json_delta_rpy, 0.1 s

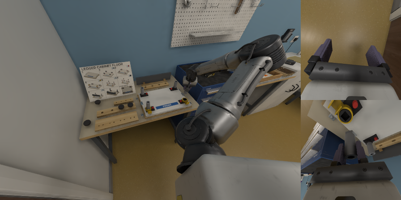R -72 -761 998, -4 -27 -96, 99 -13 0, 29. L 74 361 392, -31 44 -84, 93 31 -19, 94. Base. Head -85 44. Camera 167 -81 1490, 6 -72 -69, -100 -9 0

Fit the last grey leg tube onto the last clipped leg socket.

{"right": {"position": {"x": 0.0, "y": 0.9, "z": -4.2}, "grip": 0.00}}
